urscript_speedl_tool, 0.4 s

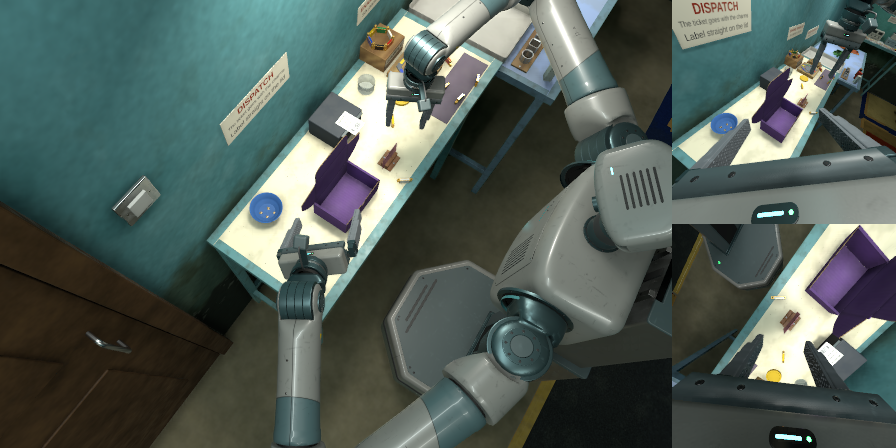R 199 1042 670, 0 100 0, -100 0 8, 76. L -2 965 365, 17 57 81, 94 -33 3, 128. Base. Camera 2083, 2 94 35, 100 -2 0

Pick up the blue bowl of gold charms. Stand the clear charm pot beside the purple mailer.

speedl(in_tool([0.000, 0.000, 0.000, 0.00, 0.00, 0.00]), a=5) # right
rq_move(103) # right
speedl(in_tool([-0.055, -0.078, 0.001, 0.31, -0.37, 0.26]), a=5) # left
rq_move(0) # left
set_base([0.000, 0.000, 0.000])
